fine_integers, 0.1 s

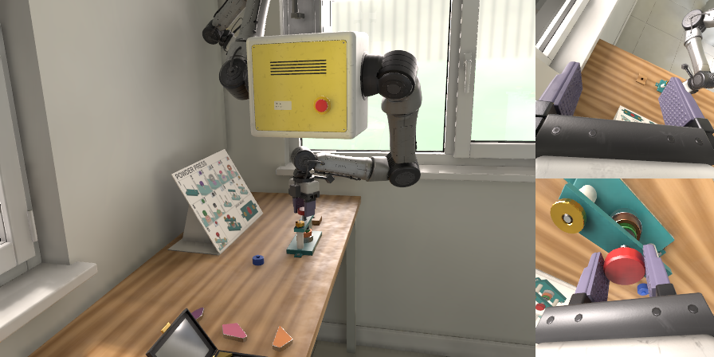R 117 64 120, 0 0 -100, -50 -86 0, 43. L 419 361 615, 33 -75 -57, -91 -40 0, 94. Base. Camera -1312 -434 620, 89 39 -25, 39 -92 -4
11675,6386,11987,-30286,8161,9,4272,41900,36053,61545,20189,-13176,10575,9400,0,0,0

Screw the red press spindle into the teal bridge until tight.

11672,6409,12011,-30252,8377,-8,5372,41917,36051,61546,20188,-13175,10577,9400,-4,-1,0
